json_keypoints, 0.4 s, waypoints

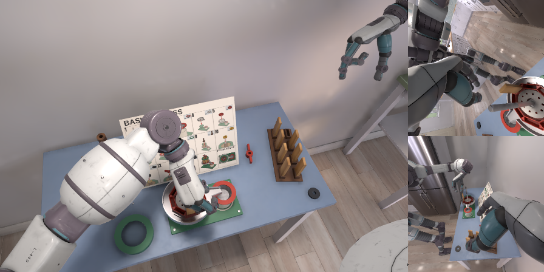R 553 -483 457, -50 28 -82, 49 87 0, 57, tips 21 5 153, 21 111 154, 9 54 93. L 489 72 289, -12 -48 -87, 97 -25 1, 19, tips 21 -38 153, 30 -77 154, 6 -77 154. Base. Camera 248 231 1018, 48 -28 -83, -48 -88 3
{"right": {"points": [612.7, -516.1, 556.0, 534.2, -516.5, 457.3, 571.9, -449.1, 457.3], "thumb": [21.5, 4.9, 152.8], "index": [21.1, 110.9, 154.2], "middle": [8.8, 54.1, 92.8]}, "left": {"points": [503.5, 129.3, 393.3, 508.0, 66.9, 289.1, 470.7, 76.7, 288.8], "thumb": [21.4, -38.1, 153.4], "index": [30.1, -77.4, 154.4], "middle": [5.6, -76.9, 154.2]}, "base": [0.0, 0.0, 0.000]}

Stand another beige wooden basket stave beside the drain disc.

{"right": {"points": [612.3, -516.7, 555.9, 533.9, -517.1, 457.2, 571.6, -449.5, 457.3], "thumb": [21.6, 4.7, 152.8], "index": [21.1, 111.0, 154.2], "middle": [8.8, 54.1, 92.9]}, "left": {"points": [428.1, 12.2, 468.7, 439.2, -42.0, 360.5, 400.6, -35.5, 360.3], "thumb": [21.4, -38.3, 153.4], "index": [30.1, -78.1, 154.4], "middle": [5.6, -77.4, 154.2]}, "base": [-0.1, 0.0, 0.000]}
